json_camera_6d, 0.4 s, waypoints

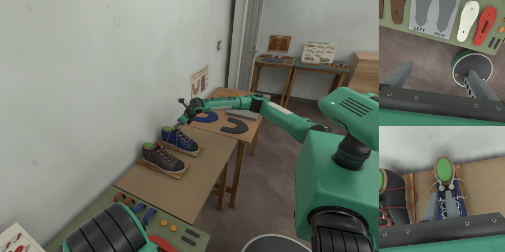R -71 -4 1198, -54 52 66, 46 -48 75, 15. L -93 315 343, 2 84 54, 40 -50 76, 110. Base. Camera 817, -2 -84 -54
{"right": {"position": [-0.071, -0.004, 1.198], "rotation": [-0.704, -0.710, -0.018, 0.460, -0.475, 0.750], "gripper": 0.015}, "left": {"position": [-0.093, 0.315, 0.343], "rotation": [-0.914, -0.203, 0.351, 0.405, -0.505, 0.763], "gripper": 0.110}, "base": [0.000, 0.000, 0.000]}

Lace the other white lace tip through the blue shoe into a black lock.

{"right": {"position": [-0.063, -0.006, 1.192], "rotation": [-0.719, -0.695, 0.004, 0.461, -0.473, 0.751], "gripper": 0.055}, "left": {"position": [-0.094, 0.315, 0.344], "rotation": [-0.914, -0.204, 0.351, 0.405, -0.503, 0.763], "gripper": 0.110}, "base": [0.000, 0.000, 0.000]}
